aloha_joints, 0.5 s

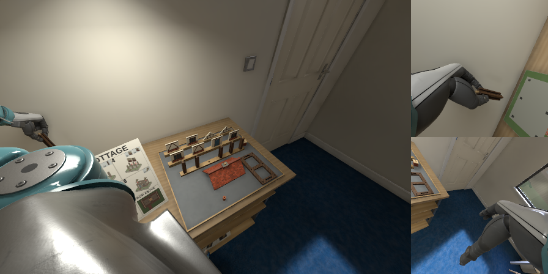R joints 76 52 -58 134 -123 100 -111, 429 -200 308, 0 0 -100, 100 0 0, 96, tips 15 -12 123, 21 106 124, 4 106 125. L joints 91 134 -96 62 102 -46 -28, -34 844 238, -16 12 -98, -64 -77 1, 3, tips 17 -35 124, 16 -60 125, 6 -45 63. Torso joints 375. Base. Head 43 41. Camera 108 57 619, 55 51 -66, 68 -73 0
[1.593, 2.336, -1.680, 1.090, 1.773, -0.802, -0.488, 0.03, 0.017, -0.035, 0.124, 0.016, -0.060, 0.125, 0.006, -0.045, 0.063, 1.329, 0.916, -1.006, 2.334, -2.142, 1.740, -1.938, 1.00, 0.015, -0.012, 0.123, 0.021, 0.106, 0.124, 0.004, 0.106, 0.125, 0.375, 0.000, 0.000, 0.000, 0.751, 0.722]

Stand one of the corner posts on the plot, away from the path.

[1.694, 2.288, -1.974, 0.959, 1.625, -0.589, -0.130, 0.00, 0.017, -0.047, 0.120, 0.018, -0.049, 0.121, 0.006, -0.045, 0.063, 1.329, 0.915, -1.006, 2.334, -2.142, 1.740, -1.938, 1.00, 0.015, -0.012, 0.123, 0.021, 0.106, 0.124, 0.004, 0.106, 0.125, 0.375, 0.000, 0.000, 0.000, 0.749, 0.722]
